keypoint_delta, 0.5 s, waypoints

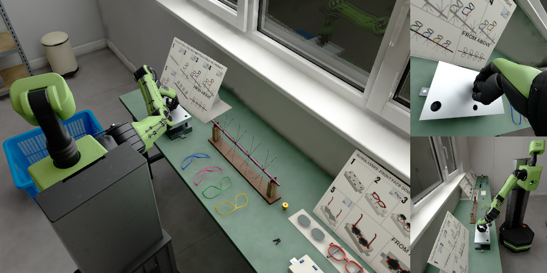R -210 1040 1298, -5 100 -7, 98 6 17, 17, tips 15 31 123, 24 62 125, 6 62 125, -10 43 56. Base. Camera 1151, -2 69 72, 100 3 0

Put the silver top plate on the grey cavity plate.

R500522498515501504485499499t501517494i498491497m499492497r500500500 B500500500
